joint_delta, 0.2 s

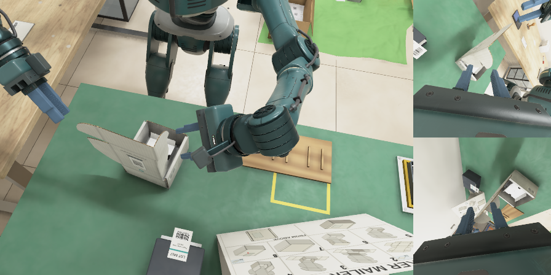R joints 111 42 -98 83 -58 56 -87, 585 -110 302, 34 62 -71, -71 -33 -63, 36. L joints 89 25 -50 45 106 -106 -23, 586 157 298, -11 -69 -71, -77 -39 50, 40. Torso joints 360. Base. Camera 849 246 829, -47 -9 -88, -23 97 3

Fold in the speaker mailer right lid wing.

R396567558531512438265500 L579422468384444452317500 B500500500
